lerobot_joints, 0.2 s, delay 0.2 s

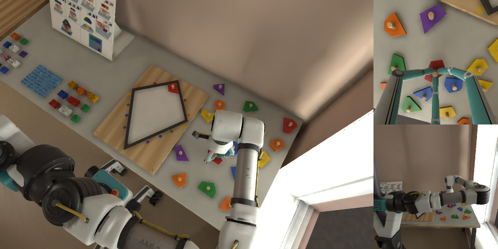R joints 116 82 -105 108 -88 89 -148, 471 -396 60, 0 0 -100, 99 -10 0, 9, tips 0 -12 199, 9 5 199, -9 5 199. Torso joints 200. Base. Camera 207 -473 941, 31 25 -92, 60 -80 -1
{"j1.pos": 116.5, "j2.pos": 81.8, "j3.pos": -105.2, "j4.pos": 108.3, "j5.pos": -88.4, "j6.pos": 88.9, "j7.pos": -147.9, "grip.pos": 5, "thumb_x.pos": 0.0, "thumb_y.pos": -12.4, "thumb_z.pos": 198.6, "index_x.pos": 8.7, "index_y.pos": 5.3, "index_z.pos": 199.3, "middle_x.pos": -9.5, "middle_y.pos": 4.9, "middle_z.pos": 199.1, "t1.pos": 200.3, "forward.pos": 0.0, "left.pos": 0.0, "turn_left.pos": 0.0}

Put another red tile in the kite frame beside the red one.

{"j1.pos": 117.6, "j2.pos": 71.6, "j3.pos": -105.4, "j4.pos": 107.7, "j5.pos": -85.5, "j6.pos": 89.0, "j7.pos": -103.9, "grip.pos": 0, "thumb_x.pos": 0.0, "thumb_y.pos": -6.8, "thumb_z.pos": 196.8, "index_x.pos": -0.3, "index_y.pos": -0.3, "index_z.pos": 195.4, "middle_x.pos": -1.0, "middle_y.pos": 0.5, "middle_z.pos": 195.3, "t1.pos": 201.9, "forward.pos": 0.0, "left.pos": 0.0, "turn_left.pos": 0.0}
